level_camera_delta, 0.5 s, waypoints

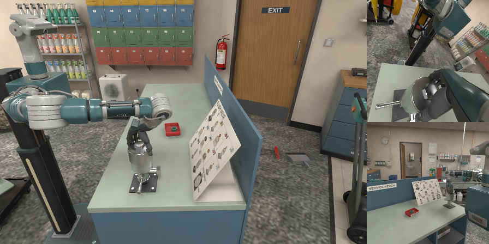R -174 466 669, -1 100 -2, -83 0 56, 87, tips 14 -4 125, 21 97 125, 4 97 125, -12 92 121, -28 93 108. Base. Camera 648, 0 46 89, 100 1 0

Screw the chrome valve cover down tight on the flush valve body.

R498500500500624499485t503534500i499481501m500489500r500498500l500500500 B500500500
